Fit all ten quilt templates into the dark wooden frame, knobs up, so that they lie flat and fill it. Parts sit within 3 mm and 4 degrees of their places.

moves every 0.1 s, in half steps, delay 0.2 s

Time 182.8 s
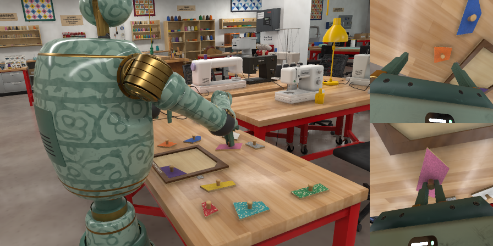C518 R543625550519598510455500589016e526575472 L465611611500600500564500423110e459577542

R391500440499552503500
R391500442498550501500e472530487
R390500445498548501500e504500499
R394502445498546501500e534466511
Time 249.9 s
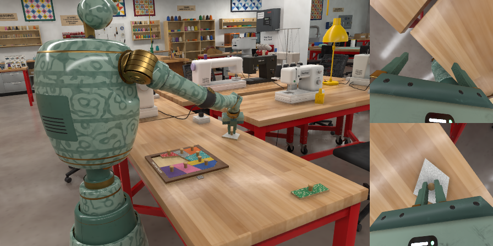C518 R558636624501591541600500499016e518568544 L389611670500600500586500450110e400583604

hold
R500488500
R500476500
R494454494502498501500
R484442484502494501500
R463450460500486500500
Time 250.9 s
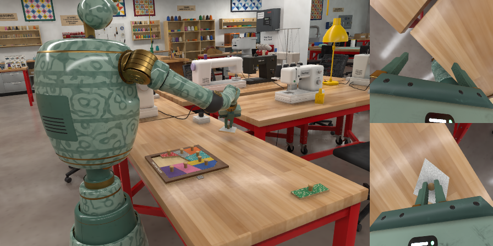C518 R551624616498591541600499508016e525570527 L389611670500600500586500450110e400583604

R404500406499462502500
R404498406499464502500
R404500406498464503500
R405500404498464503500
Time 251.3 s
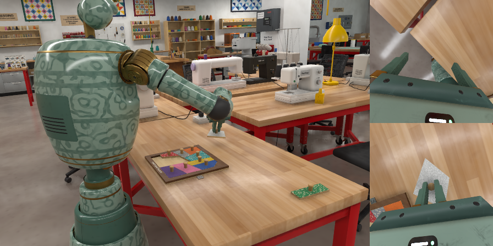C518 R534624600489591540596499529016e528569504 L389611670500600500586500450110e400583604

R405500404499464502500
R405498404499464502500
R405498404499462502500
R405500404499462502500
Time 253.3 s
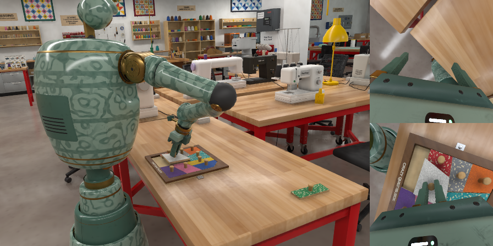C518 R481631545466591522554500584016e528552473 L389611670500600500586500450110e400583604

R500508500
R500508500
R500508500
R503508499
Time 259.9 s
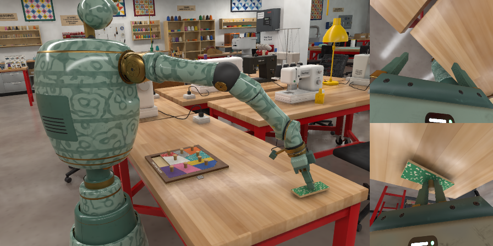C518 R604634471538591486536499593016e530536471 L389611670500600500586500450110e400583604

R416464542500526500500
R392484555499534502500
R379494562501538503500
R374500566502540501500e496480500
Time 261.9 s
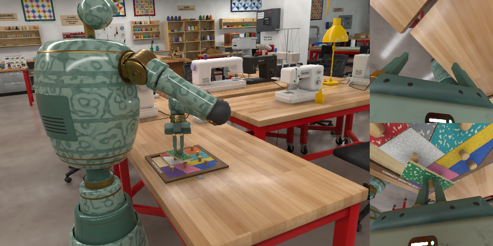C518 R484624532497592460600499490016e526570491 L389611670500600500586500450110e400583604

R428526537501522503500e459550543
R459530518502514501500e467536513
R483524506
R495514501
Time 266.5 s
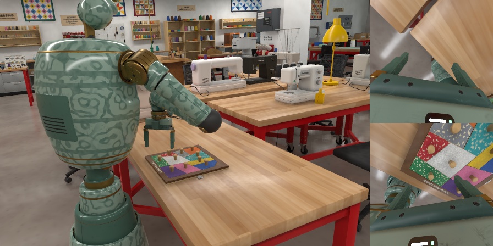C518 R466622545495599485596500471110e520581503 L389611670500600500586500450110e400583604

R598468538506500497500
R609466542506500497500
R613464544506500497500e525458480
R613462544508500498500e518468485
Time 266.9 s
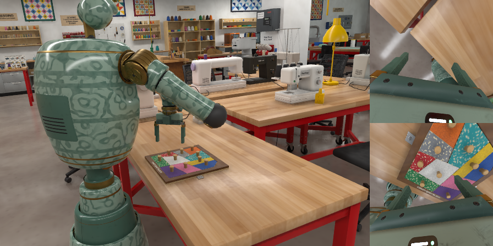C518 R481617550496599488596500471110e525574500 L389611670500600500586500450110e400583604

R614462543508500498500e514472492
R614462543506500497500e513476501
R613464544506500497500e510480510
R611464543507500495500e508488518
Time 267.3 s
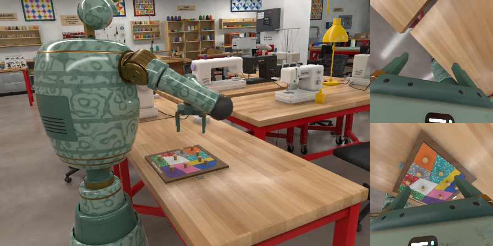C518 R505609560497600493596501471110e529566496 L389611670500600500586500450110e400583604

R603466541507500495500
R588472535
R560480523504500498500
R530490513
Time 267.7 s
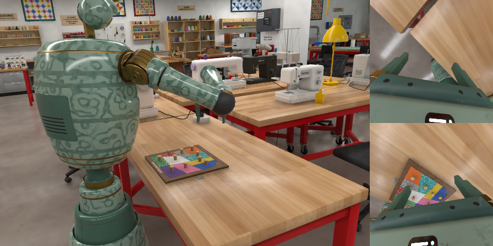C518 R528602569499600498596501471110e531563500 L389611670500600500586500450110e400583604

R511496504
hold
hold
hold
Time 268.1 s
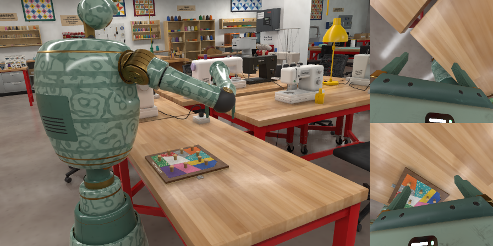C518 R537599573499600500596501471110e532562503 L389611670500600500586500450110e400583604

hold
hold
hold
hold
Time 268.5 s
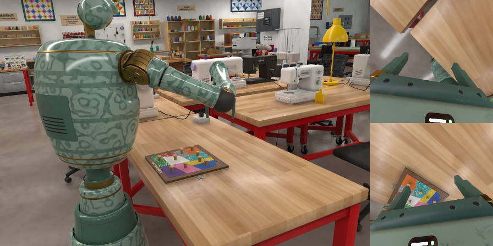C518 R537599573500600500596500471110e532562503 L389611670500600500586500450110e400583604

hold
hold
hold
hold
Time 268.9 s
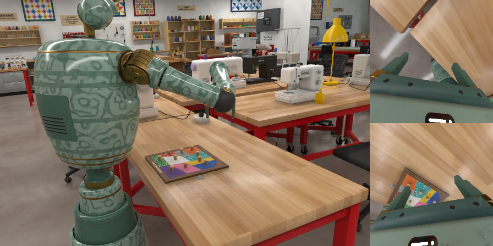C518 R537599573500600500596500471110e532562503 L389611670500600500586500450110e400583604

done
